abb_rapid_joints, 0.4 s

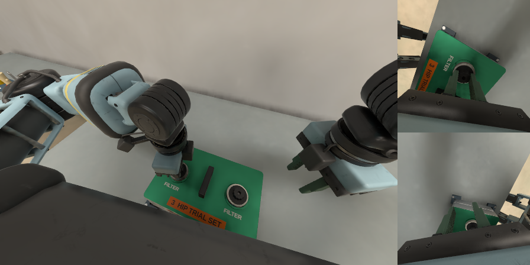R joints 119 45 -72 133 -77 103 -20, 352 -170 1001, 0 0 -100, -94 -34 0, 40. L joints 113 34 -78 135 93 -99 -161, 330 112 943, 0 0 -100, 99 14 0, 25. Torso joints 390. Base. Camera 194 19 1287, 61 15 -78, 25 -97 0
T_ROB_R: MoveAbsJ [118.6,45.1,-71.6,133.5,-76.9,103.3,-19.8], vmax, fine, tool0;
T_ROB_R: g_MoveTo 40.2;
T_ROB_L: MoveAbsJ [113.0,34.2,-78.3,135.3,93.4,-99.4,-160.9], vmax, fine, tool0;
T_ROB_L: g_MoveTo 25.2;
Set_torso [389.6];
Set_base [0.0,0.0,0.0];

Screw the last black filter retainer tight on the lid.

T_ROB_L: MoveAbsJ [112.9,34.3,-78.2,135.1,93.8,-99.3,-161.2], vmax, fine, tool0;
T_ROB_L: g_MoveTo 36.2;
